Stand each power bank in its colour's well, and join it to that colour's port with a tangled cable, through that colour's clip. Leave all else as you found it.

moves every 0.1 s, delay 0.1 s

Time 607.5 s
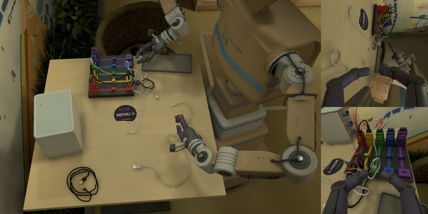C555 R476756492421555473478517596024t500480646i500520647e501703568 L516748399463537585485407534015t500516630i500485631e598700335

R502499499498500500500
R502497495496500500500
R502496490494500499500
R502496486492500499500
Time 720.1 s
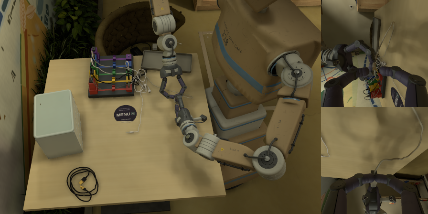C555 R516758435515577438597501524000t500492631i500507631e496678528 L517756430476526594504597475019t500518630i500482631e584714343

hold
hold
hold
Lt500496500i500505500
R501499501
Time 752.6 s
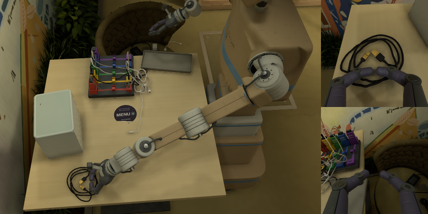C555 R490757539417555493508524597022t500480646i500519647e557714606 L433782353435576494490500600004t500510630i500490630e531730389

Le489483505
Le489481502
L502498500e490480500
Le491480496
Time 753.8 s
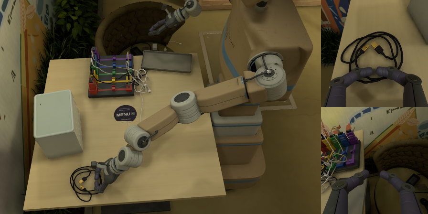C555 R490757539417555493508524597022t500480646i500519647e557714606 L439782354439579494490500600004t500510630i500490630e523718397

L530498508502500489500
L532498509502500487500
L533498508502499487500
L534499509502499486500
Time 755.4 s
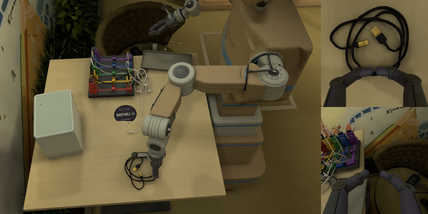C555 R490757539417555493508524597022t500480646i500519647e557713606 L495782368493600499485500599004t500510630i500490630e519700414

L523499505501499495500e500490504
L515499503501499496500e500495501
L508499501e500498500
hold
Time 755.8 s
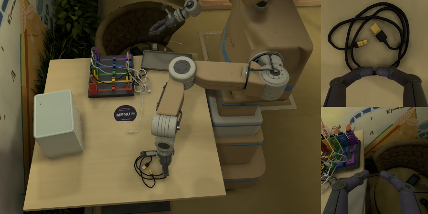C555 R490757539417555493508524597022t500480646i500519647e558714606 L503782370499600500483500599004t500510630i500490630e519696416

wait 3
L501500499
L501500498
L501500498
hold
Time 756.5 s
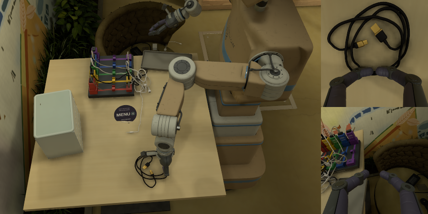C555 R490757539417555493508524597022t500480646i500519647e558714606 L504782370500600500483500599004t500511630i500490630e519696416

hold
L500498499t500504501i500497500
L500496498t500505501e499493498
L499491498i500497500e499485497
L498484499t500501500e499479497
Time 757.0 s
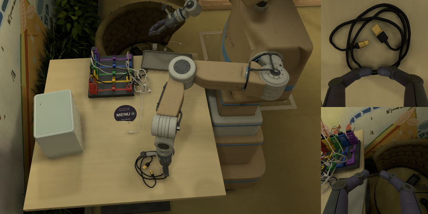C555 R490757539417555493508524597022t500480646i500519647e558714606 L504782370500600500483500599009t500514630i500488630e519695416

L498476499e500472497
L498470498e502467496
L498467498t500499500e504464495
L499468498e506466495
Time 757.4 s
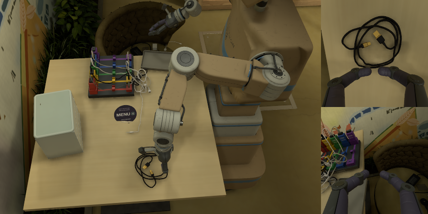C555 R490757539417555493508524597022t500480646i500519647e557714606 L502770369499600500483500599011t500515630i500487630e519683415

L499475498e505474496
L500483498e504483496
L500491499
hold
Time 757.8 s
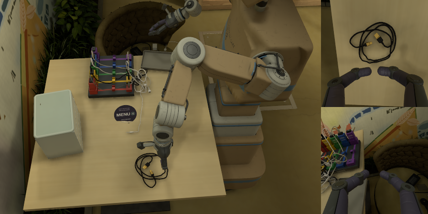C555 R490757539417555493508524597022t500480646i500519647e558714606 L501761368500600500483500599011t500514630i500487630e522671413

L501499500
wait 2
L502500499
L502500498500499499500
L503500496499498498500
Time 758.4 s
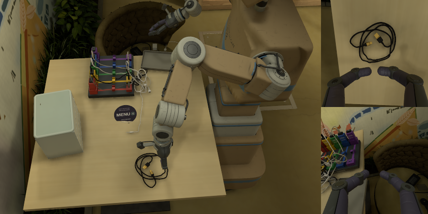C555 R490757539417555493508524597022t500480646i500519647e558714606 L501761368500600500483500599011t500514630i500487630e522670413

L505501495498496498500
L506501493497495497500
L507501491497494496500e498509499
L508502490496493495500e497511498
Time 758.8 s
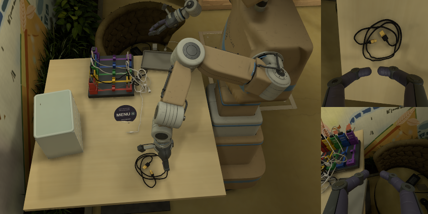C555 R490757539417555493508524597022t500480646i500519647e558714606 L503762366504600497477504597011t500514630i500487630e521671413

L510503489495491494500e497511498
L511502487494490493500e497511498
L512502485493489493500e497513498
L513501484491488492500e497514498
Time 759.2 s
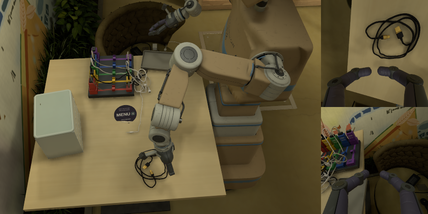C555 R490757539417555493508524597022t500480646i500519647e557714606 L507763360515598490465514592011t500514630i500487630e520676413

L514501483490487492500e497516498
L514501482488486492500e497517498
Re498497500 L515500480487486491500e498518497
L516498479485485491500e498519497
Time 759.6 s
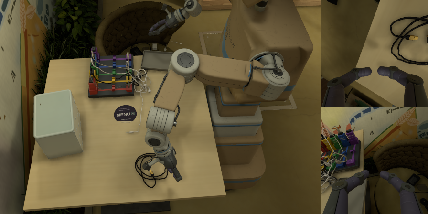C555 R490757539417555493508524597022t500480646i500519647e558715606 L513764352529593479449534579011t500514630i500487630e519682412

L516497479482485492500e499520498
L516495478480485492500e499522499
L515493478477485492500e500524498
L514492478475486493500e501524498
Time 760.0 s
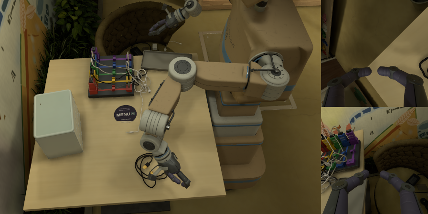C555 R490757539417555493508524597022t500480646i500519647e557714606 L520762342547580463439559553011t500514630i500487630e518691411

L513490479473487494500e501525498
L511488480471488495500e503526497
L509486480468490496500e504527497
L506485482466493497500e505527498
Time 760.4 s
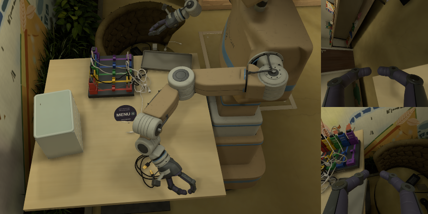C555 R490757539417555493508524597022t500480646i500519647e557714606 L525757332561557444438578511011t500514630i500487630e519702411

L504484484463495499500e507529498
L502482484460498501500e509530496
L500480483457502502500e511532494
L499478483455506503500e513533492
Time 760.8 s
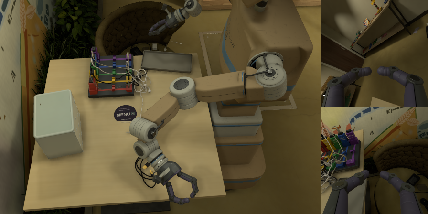C555 R490757539417555493508524597022t500480646i500519647e557714606 L525749325564519426438569464011t500514630i500487630e522715410

L496477485453511505500e516535491
L491479491453517507500e519535490
L487483498455524508500e521534490
L482488505457531508500e525535490
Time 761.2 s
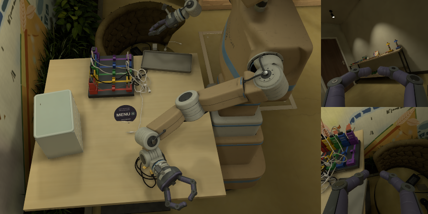C555 R490757539417555493508524597022t500480646i500519647e557713606 L521739320549470418422527443011t500514630i500487630e529730407

L478493513459539507500e528534491
L474491522463543508500e530532495
L471479529471541510500
L501499500500500500500
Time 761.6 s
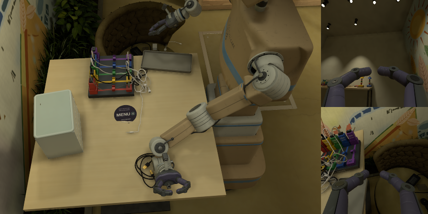C555 R491757539417555493508524597022t500480646i500519647e557714606 L511734326517433427402495482011t500514630i500487630e540744404

hold
hold
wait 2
L502499498
L502494499
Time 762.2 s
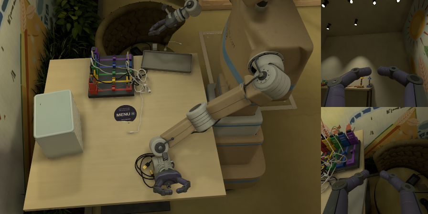C555 R490757539417555493508524597022t500480646i500519647e557714606 L511734326516433428402494483011t500514630i500487630e540744404

L502486499
L502474499
L503465499e517514501
Re499500499 L502461500e519515500
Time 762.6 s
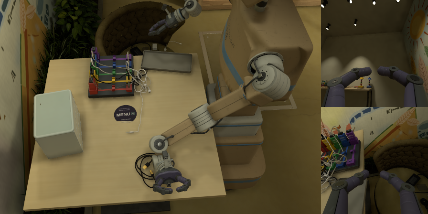C555 R490757539417555493508524597022t500480646i500519647e557714606 L511728326516433428402495483011t500514630i500487630e543747404

L501457500
L501457500
L501457500
L501458500
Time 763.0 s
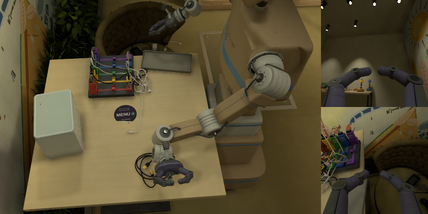C555 R490757539417555493508524597022t500480646i500519647e557714606 L511710326516433427402495483011t500514630i500487630e550752401

L501457500
L501459500
L502464500
L502472500
